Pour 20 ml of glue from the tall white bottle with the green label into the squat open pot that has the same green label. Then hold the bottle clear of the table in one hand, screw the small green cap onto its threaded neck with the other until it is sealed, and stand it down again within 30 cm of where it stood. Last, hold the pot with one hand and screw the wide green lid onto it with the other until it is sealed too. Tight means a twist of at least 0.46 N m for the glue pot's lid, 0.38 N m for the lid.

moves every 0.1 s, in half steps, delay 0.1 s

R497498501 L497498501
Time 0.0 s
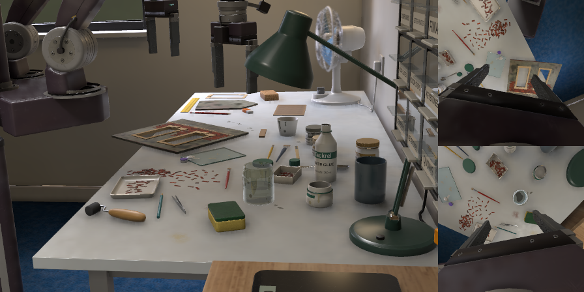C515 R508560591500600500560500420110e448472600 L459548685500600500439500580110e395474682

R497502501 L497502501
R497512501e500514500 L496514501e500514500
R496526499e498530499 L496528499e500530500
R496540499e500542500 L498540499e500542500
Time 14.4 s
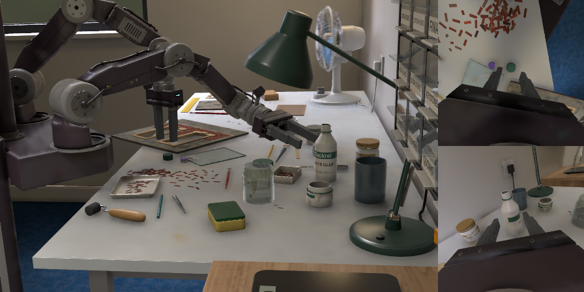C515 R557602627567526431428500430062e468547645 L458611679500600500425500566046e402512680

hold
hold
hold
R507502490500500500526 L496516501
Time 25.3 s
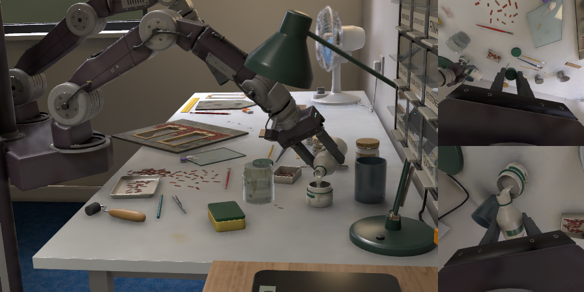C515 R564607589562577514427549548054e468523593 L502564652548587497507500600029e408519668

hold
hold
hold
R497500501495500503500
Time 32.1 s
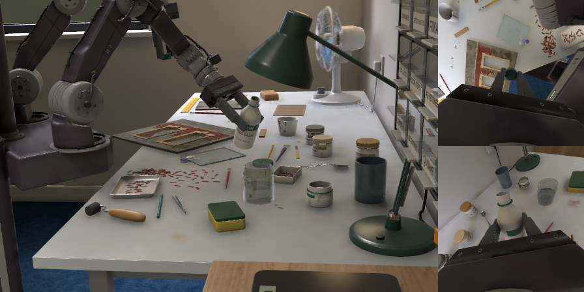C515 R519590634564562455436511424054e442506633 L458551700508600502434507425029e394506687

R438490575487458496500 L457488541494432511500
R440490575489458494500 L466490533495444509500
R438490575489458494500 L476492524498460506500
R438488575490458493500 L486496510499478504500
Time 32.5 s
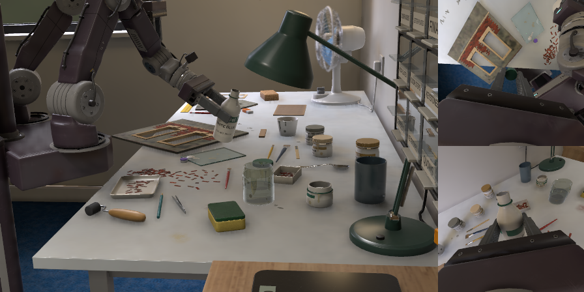C515 R507588650578555471463505407054e431503634 L450549709501600499474500404029e394506692

R438488575492456491500 L493498502
R438490577494456492500
R437490579494456492500
R435488580497456491500
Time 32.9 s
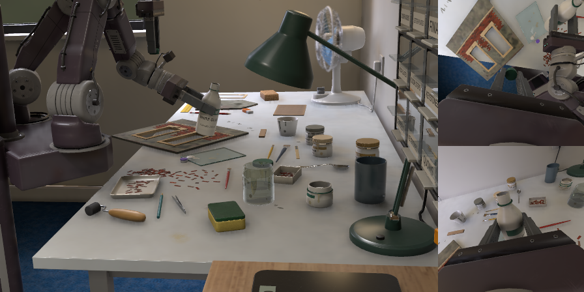C515 R494586666587549494493500400054e423501635 L449549710500600499480499402029e394507693

R432488581497456489500
R429488584500458487500
R428486588502458486500
R425486589504456487500
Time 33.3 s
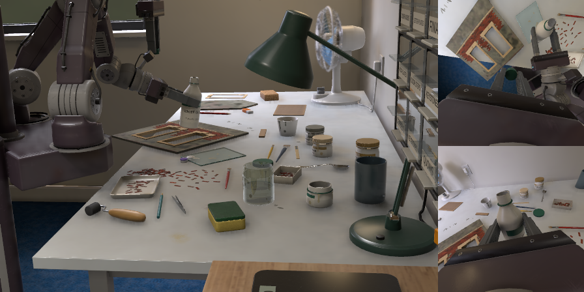C515 R480583684589541521524498403054e416501637 L449549710500600499480499402029e394507693

R421486590506456487500
R421486588508460488500
R424486585510464488500
R438488570509470490500
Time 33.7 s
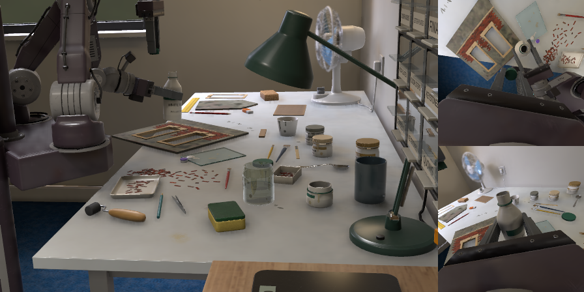C515 R464581703582531548551499414054e410503640 L449549710500600499479499402029e394507693

R453492550507478492500
R475494526505488497500
R491496508
R498498499500498500500
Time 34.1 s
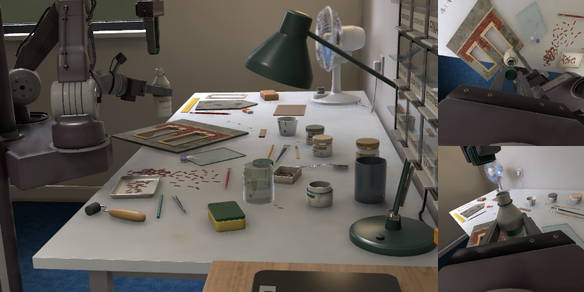C515 R456579712576526559561500421054e407505644 L449549710500600499479499402029e394507693

hold
hold
hold
hold
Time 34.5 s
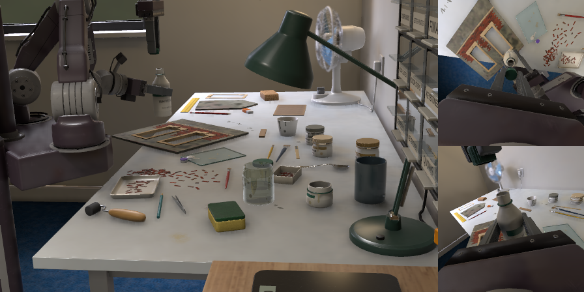C515 R456580712576526560562500421054e407505644 L449549710500600499479499402029e394507693

hold
hold
R501498498 L499498496
hold
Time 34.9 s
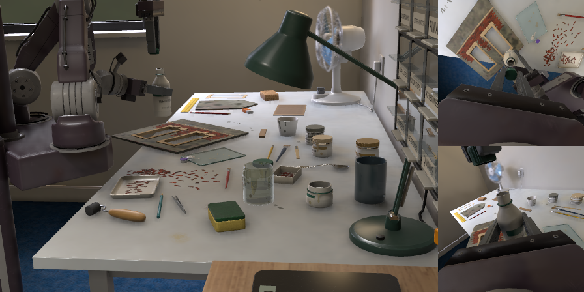C515 R456580712576526560562500421054e407505644 L449549710500600499479499402029e394507693

hold
hold
hold
hold
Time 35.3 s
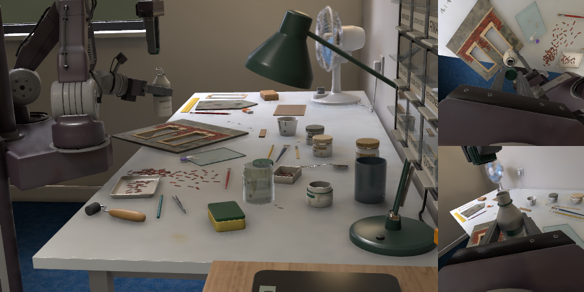C515 R456580712576526560562500421054e407505644 L449549709500600499479499402029e394507693

hold
hold
hold
hold
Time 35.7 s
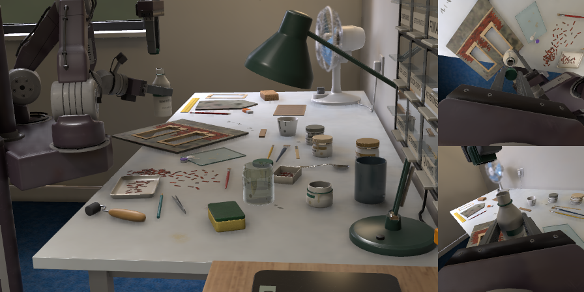C515 R456580712576526560562500421054e407505644 L449549709500600499479499402029e394507693

hold
hold
hold
hold
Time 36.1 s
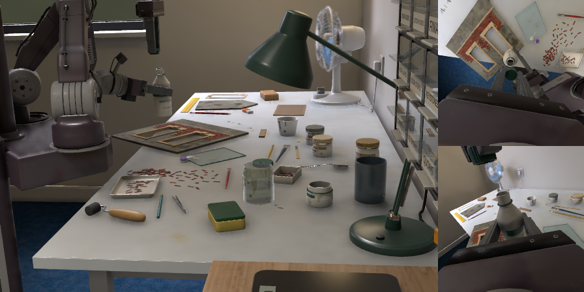C515 R456580712576526560562500421054e407505644 L449549709500600499479499402029e394507693

hold
hold
hold
hold
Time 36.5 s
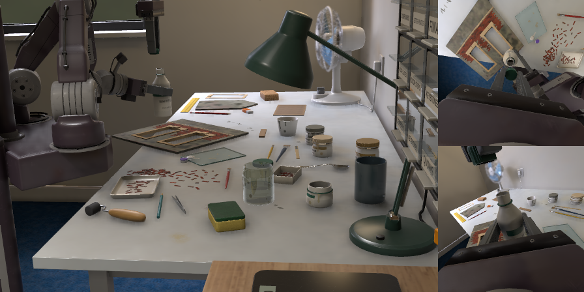C515 R456580712576526560562500421054e407505644 L449549709500600499479499402029e394507693

hold
hold
hold
hold
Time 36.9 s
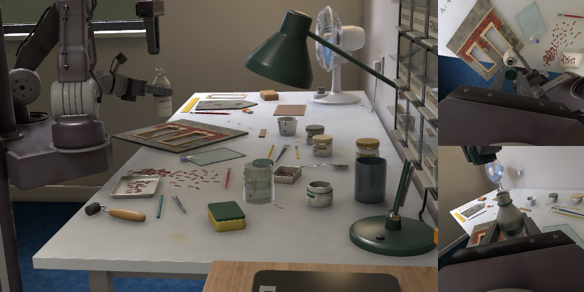C515 R456580712576526560562500421054e407505644 L449549709500600499479499402029e394507693

hold
hold
hold
hold
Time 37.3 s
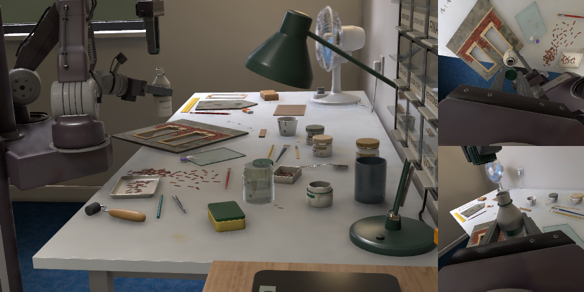C515 R456580712576526560562500421054e407505644 L449549709500600499479499402029e394507693

hold
L509518499
L516536501
L516544501
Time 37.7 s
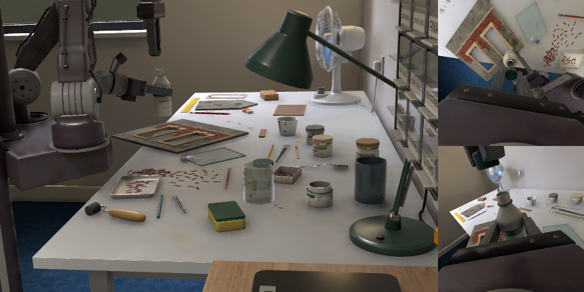C515 R456580712576526560562500421054e407505644 L450551709499600499479499402029e394507693

R501498498 L513542500
L507534498
R499498497 L503524499
L499516497
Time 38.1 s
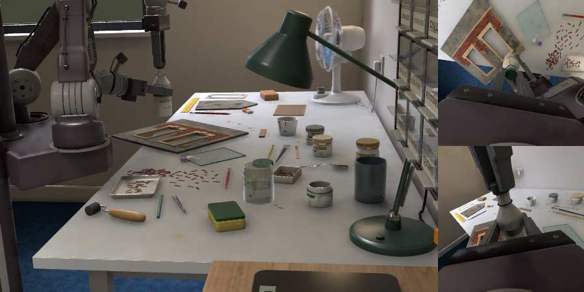C515 R456580712576526560562500421054e407505644 L453560710499600499480499402029e394507692

L499512497
L499506497
hold
hold
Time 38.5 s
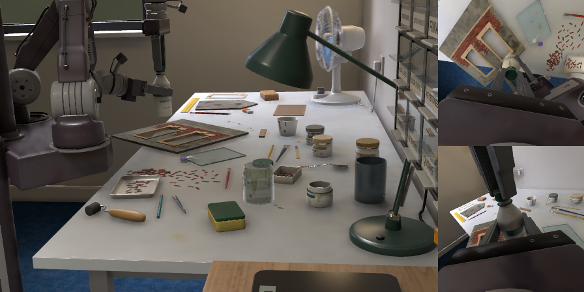C515 R456580712576526560562500421054e407505644 L453562710500600499479499402029e393506692

hold
hold
L498498499500504500500
L498500499500522500500
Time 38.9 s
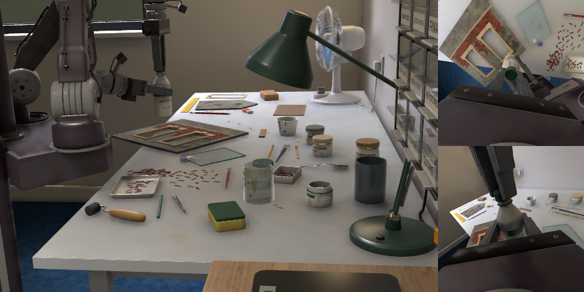C515 R456580712576526560562500421054e407504644 L453562710500600499479499402029e393506692

L498502499502542501500
L498504499503554499500
L498504499500562500500
L498504499500582500500
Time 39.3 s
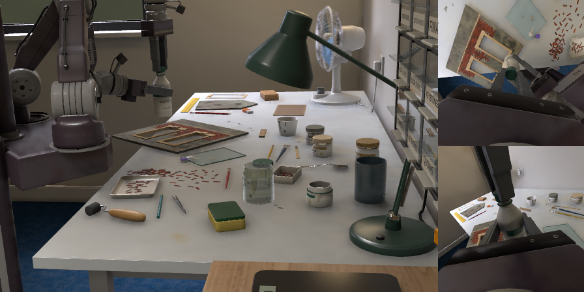C515 R456580712576526560562500421054e407505644 L453563710500600499450500413029e393506692

L498502499502602501500
L499502497503610499500
L499502497500612500500
L498502499500612500500
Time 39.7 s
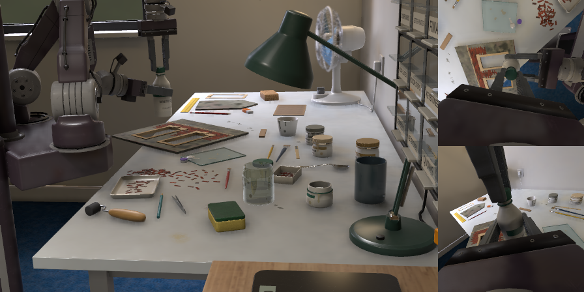C515 R456580712576526560562500421054e407505644 L453563710500600500405500469029e392505692

L498504499500612500500
L498502499502610501500
L499502497502612501500
L499502497500612500500
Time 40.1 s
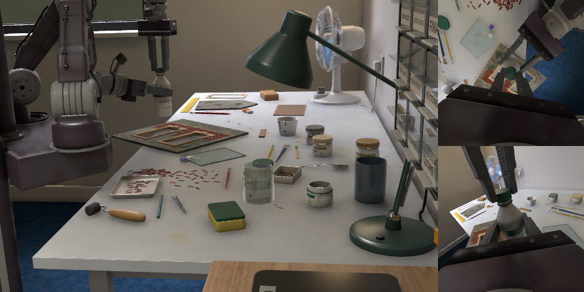C515 R456580712576526560562499421054e407505644 L453563710500600500412500547029e393506692

L498504499500612500500
L498502499500612500500
L498502499502612501500
L498502499502610501500
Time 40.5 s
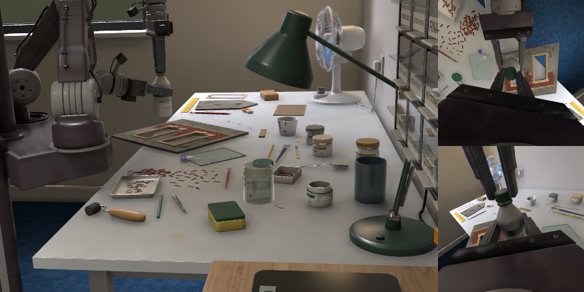C515 R456580712576526560562499421054e407505644 L453563710500600499474501597029e393506692

L498502499500610500500
L498502499500612500500
L498502499503612499500
L496502499503612499500
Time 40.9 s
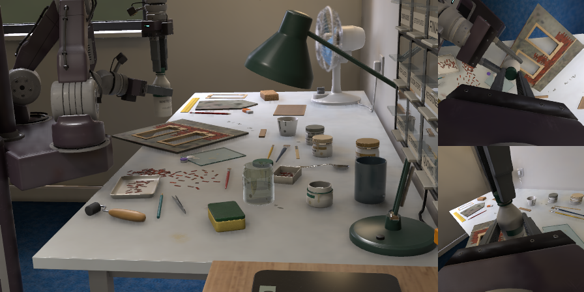C515 R456580712576526560562499421054e407505644 L453563710500600499552501585029e393506692

L496502499502606501500
L498502499502588501500
L498504499500564500500
L498502499500540500500
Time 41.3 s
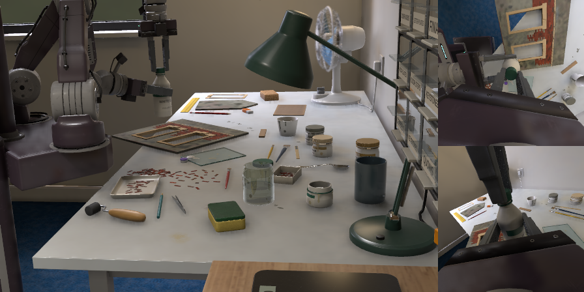C515 R456580712576526560562499421054e407505644 L453563710500600500595500532029e392506692

L498502499502524501500
L498502499502516501500
L498502499500514500500
L498502499500516500500
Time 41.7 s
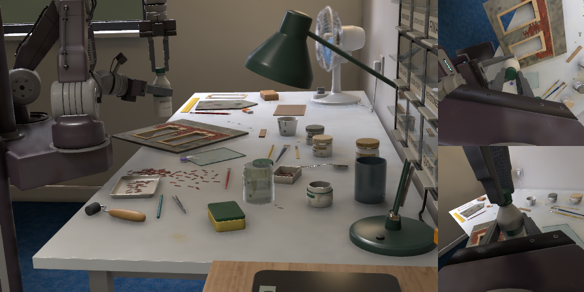C515 R456580712576526559561499421054e407505644 L453563709500600499599500515029e392506692

L498504499502516501500
L498502499502512501500
hold
L497502501500506500500
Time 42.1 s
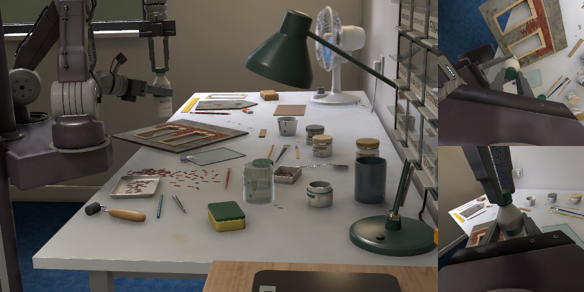C515 R456580712577526559561499421054e407505644 L453563709500600499600500507029e392506692

L497504501500508500500
hold
L498502499502506501500
L498502499502508501500
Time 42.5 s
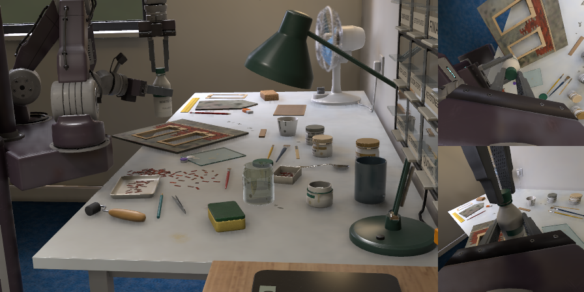C515 R456580712577526559561499421054e407505644 L453563710501600499600499504029e392506692

L496502499502508501500
L498504499502506501500
L498504499502508501500
L498502499
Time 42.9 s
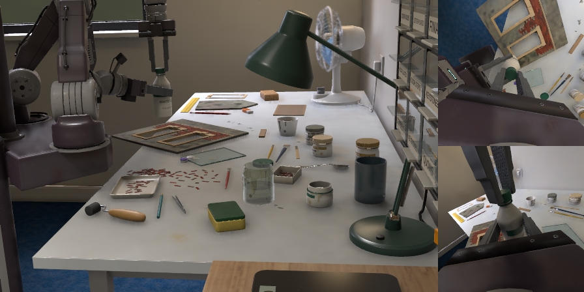C515 R456580712577526559561499421054e407505644 L453563709500600500600500501029e392505692

L498502499500508500500
L498502499500508500500
L497502501502508501500
L498504499502508501500
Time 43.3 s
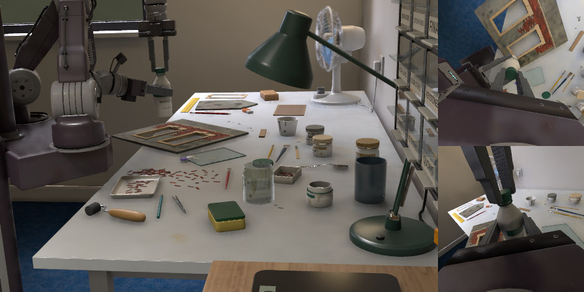C515 R456580712577526558561499421054e407505644 L453563709501600499600499497029e392506692

hold
L498502499500508500500
R499498497500500500500 L499498497500500500500
hold
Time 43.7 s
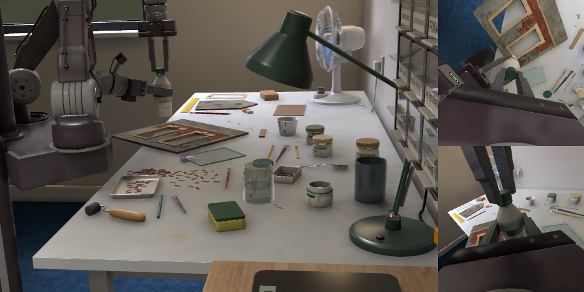C515 R456580712577526558560499420054e407505644 L453563709501600499600499494029e392506692

hold
hold
hold
L498500499500500500540
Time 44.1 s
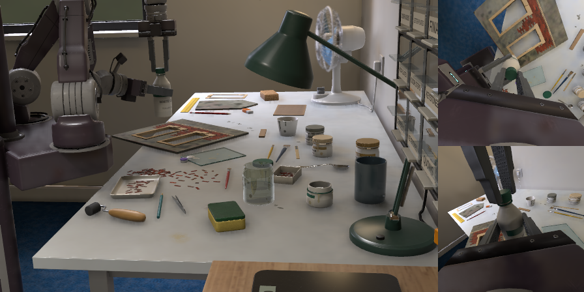C515 R456580712577526558561499421054e407505644 L453563709500600499600499495029e392506692

L498498499500500500540
L498498499500500500540
L501498498500500500540
hold
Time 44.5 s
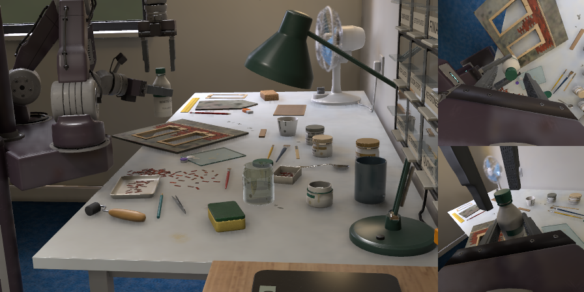C515 R456580712577526558561499420054e407505644 L453563709500600499600500495069e392506692

hold
L498498499
L498486499
R501498498 L499472497
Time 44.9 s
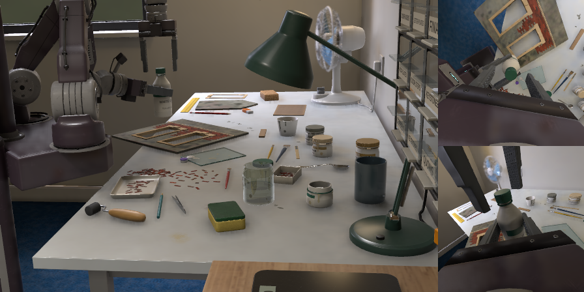C515 R456580712577526558561499420054e407505644 L453563709500600499600500495080e393506692

R512500487498504499500 L497470495500498500500
R530504472496510501500 L494476492497496501500
R555506453491518503500 L493482489494494500500
R573510437488524505500 L492488487491492501500
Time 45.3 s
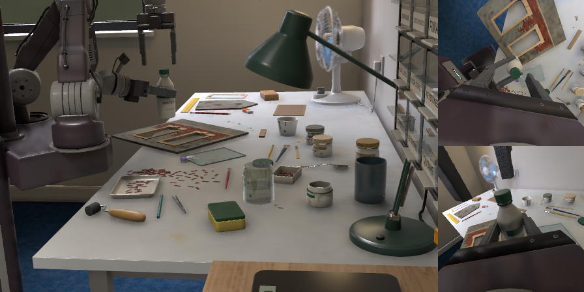C515 R461581708579528554557497418054e408505644 L452558708500600498600500497080e393506692

R582512428488528505500 L490488484489492501500
R585512424488532505500 L487488483489490503500
R585510424490534505500 L483494476484484503500
R585510424492534506500 L479502468480480504500
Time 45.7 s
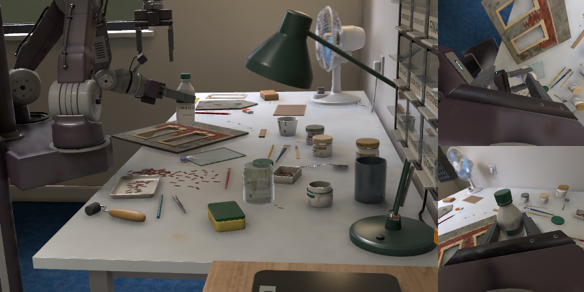C515 R478584693587535534539492408054e414503641 L450555705500600490600501504080e393506693

R586510422492534504500 L474514462473472504500
R584510422492534504500 L470526455467464504500
R584510422494534504500 L468530450464456507500
R582510421497536503500 L465532447461450511500
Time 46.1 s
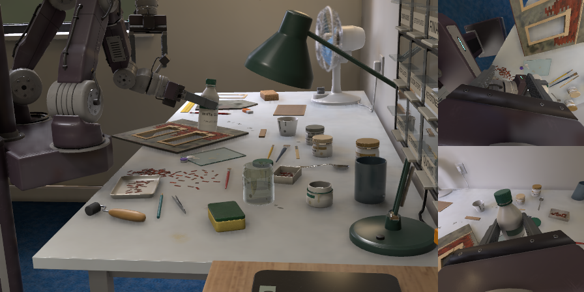C515 R497586677591540510516488402054e422504641 L445560697501595470596507526080e387503693

R581510423497534501500 L466534443458440514500
R581508423497534501500 L467536439455432517500
R581508423497534501500 L472538436453426521500
R581508423500532500500 L480538437452422527500
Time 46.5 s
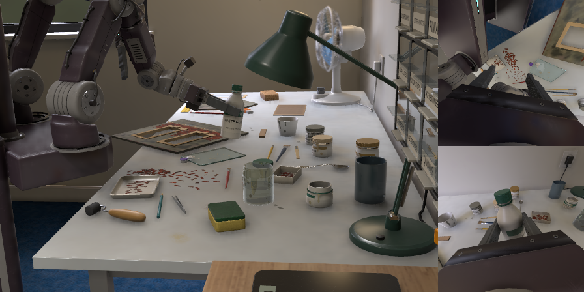C515 R514589661590542487492486401054e432506641 L438568685511582444574530560080e377498693

R581508425501532498500 L492536441452422531500
R581508425501532498500 L504536442453424535500
R581508425501530496500 L514538442451426541500
R581508425502528494500 L523538440450430545500
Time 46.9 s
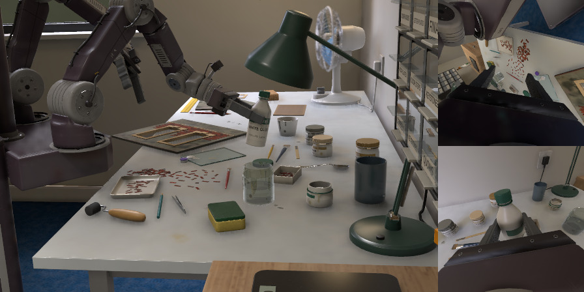C515 R532591645584542466469486406054e444512640 L438576672530565430523566572080e372497691

R582508428501528492500 L538538441449434549500
R580506427501528492500 L551538441446438552500
R580506427501528490500 L568540440443442553500
R580506427500530485500 L581540438441444554500
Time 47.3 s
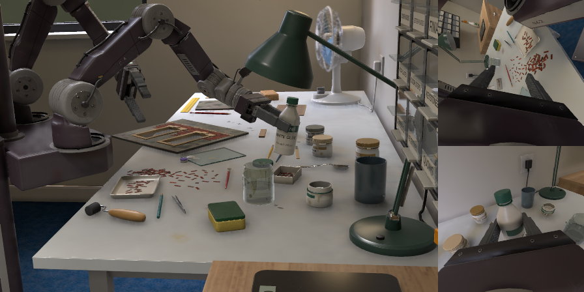C515 R549593629577538449450488414054e457521639 L447584660543551426465585539080e379499693

R579508429500530481500 L593538438439446554500
R576512434501530477500 L604538439435448551500
R553530452500522479500 L611538437435450546500
R528552473499514485500 L612538437432450543500
